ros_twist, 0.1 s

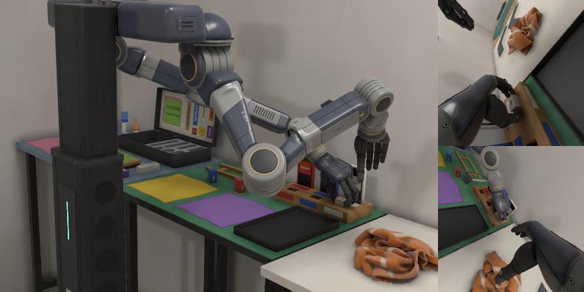R 388 -456 204, 0 0 -100, 86 50 0, 96, tips 15 -12 123, 21 106 124, 4 106 125, -13 107 122, -28 104 102. L 533 -298 54, 34 -12 -93, 5 99 -11, 41, tips 14 -20 124, 23 -76 126, 6 -76 126, -10 -42 58, -22 -41 52. Base. Camera -834 -1268 628, 65 72 -25, 74 -67 2

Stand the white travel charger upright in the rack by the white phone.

right_twist: {linear: {x: 0.000, y: 0.000, z: 0.000}, angular: {x: 0.00, y: 0.00, z: 0.00}}
right_gripper: {position: 0.096}
right_thumb: {thumb_x: 0.000, thumb_y: 0.000, thumb_z: 0.000}
right_index: {index_x: 0.000, index_y: 0.000, index_z: 0.000}
right_middle: {middle_x: 0.000, middle_y: 0.000, middle_z: 0.000}
right_ring: {ring_x: 0.000, ring_y: 0.000, ring_z: 0.000}
right_little: {little_x: 0.000, little_y: 0.000, little_z: 0.000}
left_twist: {linear: {x: 0.000, y: 0.000, z: 0.000}, angular: {x: 0.00, y: 0.00, z: 0.00}}
left_gripper: {position: 0.049}
left_thumb: {thumb_x: 0.000, thumb_y: 0.000, thumb_z: 0.000}
left_index: {index_x: 0.000, index_y: 0.000, index_z: 0.000}
left_middle: {middle_x: 0.000, middle_y: 0.000, middle_z: 0.000}
left_ring: {ring_x: -0.009, ring_y: -0.010, ring_z: 0.026}
left_little: {little_x: 0.007, little_y: 0.003, little_z: 0.026}
cmd_vel: {linear: {x: 0.000, y: 0.000}, angular: {z: 0.00}}
